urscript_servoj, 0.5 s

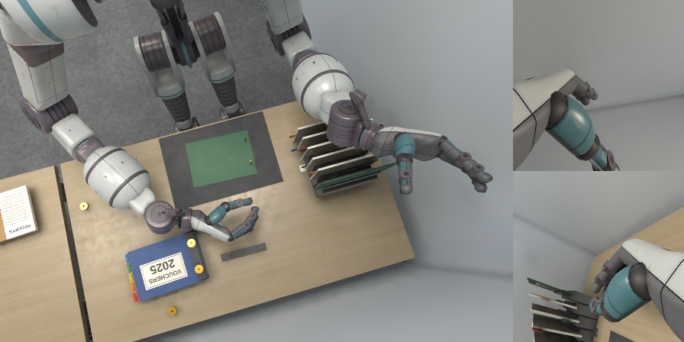R joints 5 27 -26 103 99 -41 17, 466 30 136, -27 96 -6, 95 25 -20, 8, tips 22 43 153, 30 71 154, 6 73 154. L joints 2 12 5 130 114 31 -3, 574 371 524, 81 -17 56, -22 -97 2, 119, tips 21 14 152, 30 -130 154, 6 -130 154. Torso joints 569. Base. Camera 562 9 1189, -18 7 -98, 33 94 1
servoj([0.0795, 0.4674, -0.4471, 1.8038, 1.7272, -0.7178, 0.3024]) # right
rq_move(237) # right
set_thumb([0.022, 0.043, 0.153]) # right
set_index([0.030, 0.071, 0.154]) # right
set_middle([0.006, 0.073, 0.154]) # right
servoj([0.0332, 0.2145, 0.0907, 2.2670, 1.9858, 0.5426, -0.0546]) # left
rq_move(0) # left
set_thumb([0.021, 0.014, 0.152]) # left
set_index([0.030, -0.130, 0.154]) # left
set_middle([0.006, -0.130, 0.154]) # left
set_torso([0.569])
set_base([0.000, 0.000, 0.0000])

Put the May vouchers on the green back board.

servoj([-0.0602, 0.2814, -0.3899, 1.8150, 1.7999, -0.6255, -0.0474]) # right
rq_move(235) # right
set_thumb([0.022, 0.043, 0.154]) # right
set_index([0.030, 0.073, 0.154]) # right
set_middle([0.006, 0.074, 0.154]) # right
servoj([0.0337, 0.2128, 0.0901, 2.2656, 1.9825, 0.5416, -0.0531]) # left
set_thumb([0.021, 0.013, 0.152]) # left
